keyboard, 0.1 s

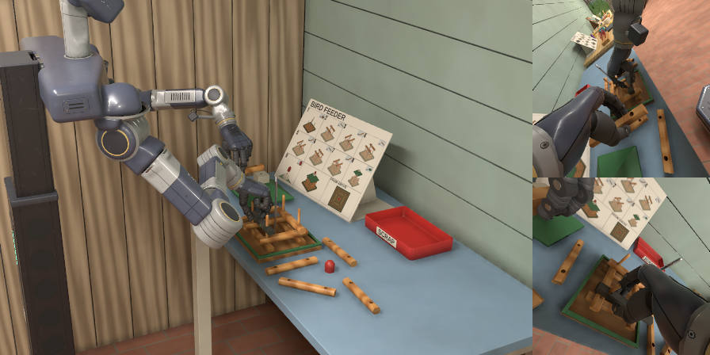R -18 935 1870, 10 99 2, 90 -10 42, 17, tips 15 28 124, 23 60 125, 7 60 126, -10 41 57, -21 41 52. L -87 865 2028, 5 100 -9, -55 10 83, 17, tips 15 -29 124, 24 -61 125, 7 -61 125, -10 -43 56, -22 -42 51. Base. Camera 1021, 0 40 92, 100 -1 0

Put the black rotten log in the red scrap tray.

R> r11 x15 little 0 0 -1 L> x15
